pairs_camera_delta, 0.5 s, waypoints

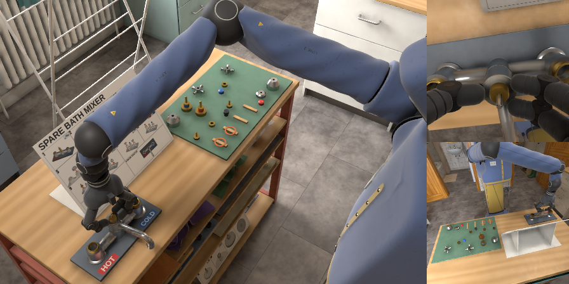R -290 222 1283, 2 69 73, 71 -52 47, 26, tips 0 -26 158, 15 23 159, -15 22 160. Base. Camera 1192, -1 -67 -74

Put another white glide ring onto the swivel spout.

position x=+0 y=+1 z=+1 grip=+4 thumb thumb_x=+0 thumb_y=-3 thumb_z=+0 index index_x=+0 index_y=+2 index_z=+0 middle middle_x=+0 middle_y=+2 middle_z=+0 | base forward=+0 left=+0 turn_left=+0.0
